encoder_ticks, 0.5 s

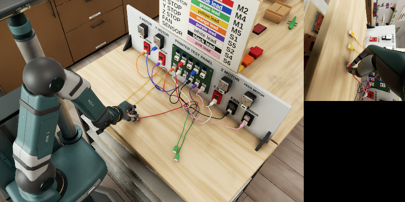R joints -100 21 144 -38 -55, 3 448 20, 41 50 -76, -77 64 0, 0, tips 15 36 124, 16 58 126, 7 44 74. Torso joints 612. Base. Camera 557 28 1009, -45 42 -78, 69 73 -1
914,2283,3687,1621,1423,0,15,36,124,16,58,126,7,44,74,612,0,0,2048

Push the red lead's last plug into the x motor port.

910,2293,3686,1600,1407,0,15,37,125,15,58,126,6,43,75,612,0,0,2048
